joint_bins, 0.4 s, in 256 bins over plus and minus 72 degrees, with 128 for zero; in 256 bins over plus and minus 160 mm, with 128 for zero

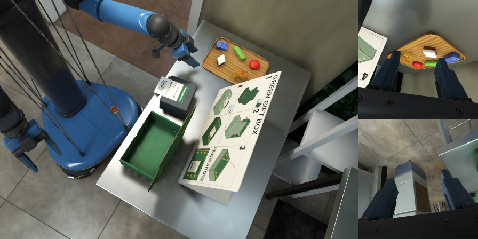R joints 9 -40 141 0 -66 0, 319 -254 140, 57 -9 -82, 16 99 0, 70. L joints 13 -20 124 -21 -70 34, 402 367 113, 45 45 -77, -71 70 0, 56. Torso joints 736. Base. Camera 692 -184 991, -17 33 -93, 75 65 9

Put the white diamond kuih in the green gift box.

128 128 128 128 128 128 190 143 158 97 126 111 148 152 128 128 128 128
